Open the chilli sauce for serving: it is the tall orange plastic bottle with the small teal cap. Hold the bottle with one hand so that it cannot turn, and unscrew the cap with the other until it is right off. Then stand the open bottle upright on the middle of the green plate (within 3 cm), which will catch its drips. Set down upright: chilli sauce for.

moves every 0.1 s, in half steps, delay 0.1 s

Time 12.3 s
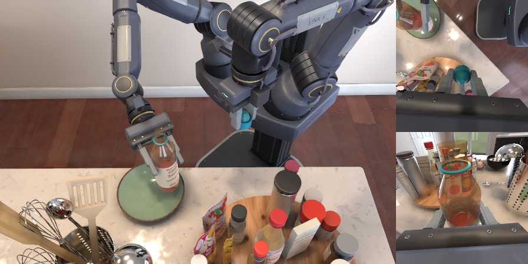C551 R477676362546534418413500451058e448623481 L522645371500600501582500558033e586591416

R453510495500504500500 L507612501498550499500
R461508497500504500500 L503614503500544500500
R477504500 L500612503500530500500
R486502501500502500500 L502614504499518502500
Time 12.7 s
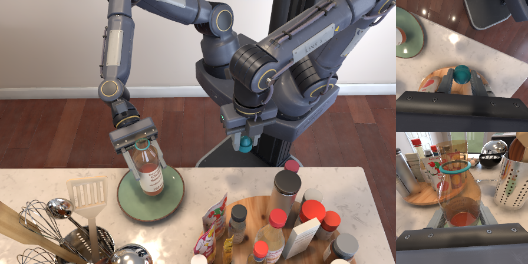C551 R467678360544534417412500453058e446626481 L524667371501600500597499525033e586591414

L502614501499508502500
L502610501
L502602501
L500588503
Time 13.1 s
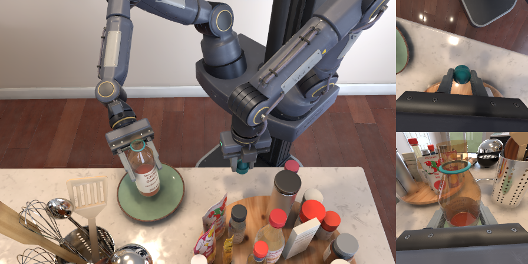C551 R465679360543534417411501454058e446626481 L524688371500600500599500517033e579593410

L500560503
L502538501
L503516503
hold
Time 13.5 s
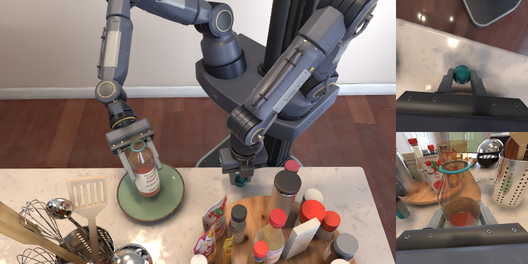C551 R465679360543534417411501454058e446626481 L524705371500600500599500517033e572595406

hold
hold
R502504501 L499502502
R502514501 L499508502
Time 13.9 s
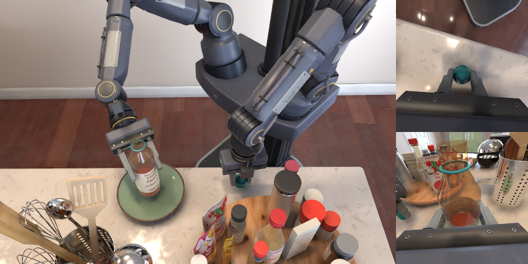C551 R465679360543534417411500454058e446626481 L524706371500600500599500517033e571595406

R502526501 L500518500
R500534503 L502524501
R500530503 L503520503
R500520503 L502512501
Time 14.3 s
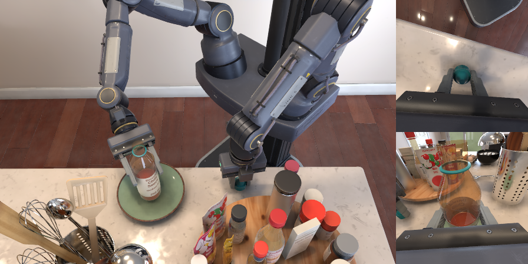C551 R465685360543534417411501454058e444630480 L524710371500600500599500517033e569596404

R502508501 L502506501
hold
R502504501
hold
R502504501500500500530 L500504503500502500523
hold
